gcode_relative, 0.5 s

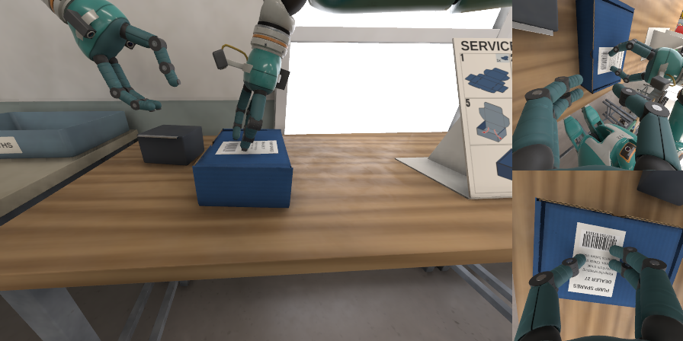R 561 16 93, 0 28 -96, 98 17 5, 33, tips 0 -26 146, 12 25 147, -12 24 146. L 560 159 177, -5 -66 -75, -5 -75 66, 43, tips 0 31 146, 12 -29 147, -12 -29 147. Base. Head -1 26. Camera 193 -2 200, 90 -1 -44, -2 -100 0

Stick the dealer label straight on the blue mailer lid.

T1 G91 G1 X1.7 Y28.3 Z-7.9 A0.0 B0.0 C0.0 S33.7
T1 M100 (middle) 0.0 1.2 -0.1
T2 G91 G1 X0.0 Y0.0 Z0.0 A0.0 B0.0 C0.0 S42.8
